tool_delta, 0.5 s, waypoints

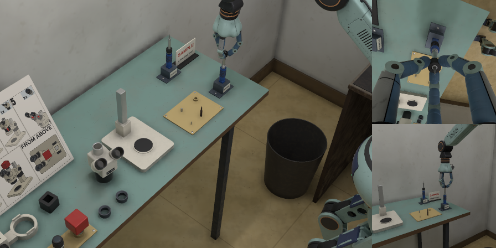R 167 1188 1483, -1 100 0, 60 0 -80, 16, tips 0 -15 146, 14 8 146, -14 9 146. Camera 2156, 2 72 69, 100 -3 0

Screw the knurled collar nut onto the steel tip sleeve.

R499501527500500500484t500513494i483490490m515490491
